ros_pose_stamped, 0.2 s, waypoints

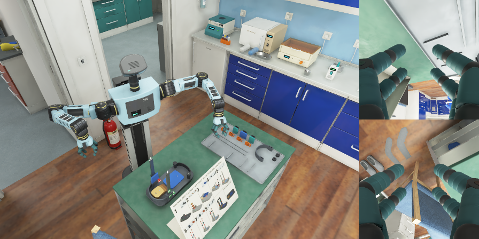R 253 -400 234, 0 0 -100, 26 97 0, 37, tips 19 -27 132, 19 27 131, -19 27 131, -19 -27 131. L 473 419 152, 40 -10 -91, 23 97 -1, 33, tips 19 24 132, 19 -25 131, -19 -25 131, -19 25 131. Base. Camera 1306 -394 1314, -64 37 -67, 51 86 -1
right_pose: {position: {x: 0.2527, y: -0.4003, z: 0.2338}, orientation: {x: 0.130, y: 0.992, z: 0.001, w: 0.001}}
right_gripper: {position: 0.0370}
right_thumb: {thumb_x: 0.0186, thumb_y: -0.0266, thumb_z: 0.1315}
right_index: {index_x: 0.0186, index_y: 0.0266, index_z: 0.1309}
right_middle: {middle_x: -0.0186, middle_y: 0.0267, middle_z: 0.1312}
right_ring: {ring_x: -0.0186, ring_y: -0.0268, ring_z: 0.1313}
left_pose: {position: {x: 0.4726, y: 0.4189, z: 0.1524}, orientation: {x: 0.110, y: 0.972, z: -0.026, w: 0.206}}
left_gripper: {position: 0.0333}
left_thumb: {thumb_x: 0.0186, thumb_y: 0.0245, thumb_z: 0.1315}
left_index: {index_x: 0.0186, index_y: -0.0251, index_z: 0.1312}
left_middle: {middle_x: -0.0186, middle_y: -0.0251, middle_z: 0.1312}
left_ring: {ring_x: -0.0186, ring_y: 0.0246, ring_z: 0.1313}
base: {forward: 0.0000, left: 0.0000, turn_left: 0.000}

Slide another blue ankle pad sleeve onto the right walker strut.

right_pose: {position: {x: 0.2525, y: -0.4004, z: 0.2338}, orientation: {x: 0.130, y: 0.992, z: 0.001, w: 0.001}}
right_gripper: {position: 0.0372}
right_index: {index_x: 0.0186, index_y: 0.0267, index_z: 0.1308}
right_middle: {middle_x: -0.0186, middle_y: 0.0268, middle_z: 0.1312}
right_ring: {ring_x: -0.0186, ring_y: -0.0268, ring_z: 0.1312}
left_pose: {position: {x: 0.4670, y: 0.4950, z: 0.1447}, orientation: {x: 0.027, y: 0.978, z: -0.003, w: 0.205}}
left_gripper: {position: 0.0336}
left_thumb: {thumb_x: 0.0186, thumb_y: 0.0246, thumb_z: 0.1316}
left_index: {index_x: 0.0186, index_y: -0.0245, index_z: 0.1316}
left_middle: {middle_x: -0.0186, middle_y: -0.0245, middle_z: 0.1316}
left_ring: {ring_x: -0.0186, ring_y: 0.0252, ring_z: 0.1314}
base: {forward: 0.0000, left: -0.0001, turn_left: 0.000}
